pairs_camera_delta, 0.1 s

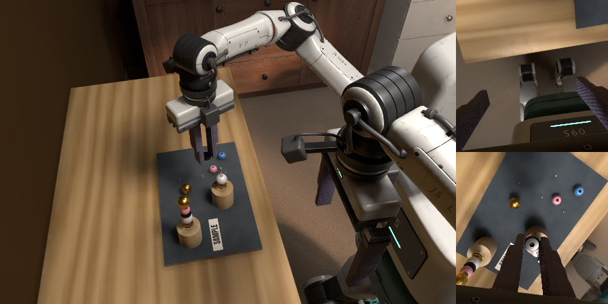R -49 5 885, 3 67 74, 83 -43 36, 22. L 166 125 598, 4 68 73, -16 -72 68, 128. Base. Camera 807, -4 -68 -73

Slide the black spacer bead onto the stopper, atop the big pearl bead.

R: position x=+24 y=+7 z=-14 rotation rx=-0.2 ry=+0.3 rz=-0.3 grip=-13 | L: position x=+0 y=+0 z=+0
